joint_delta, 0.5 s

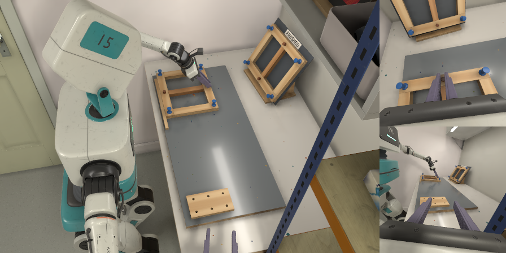R joints -3 91 -28 91 -2 70 -119, 389 -323 128, 25 95 -21, 97 -25 0, 70. L joints 53 88 -67 112 -115 47 34, 500 450 54, 57 1 -82, 2 -100 0, 13. Torso joints 320. Base. Camera 213 -773 1230, 10 63 -77, 99 -16 0

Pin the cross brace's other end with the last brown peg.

L501497501499501506499516 B500500500
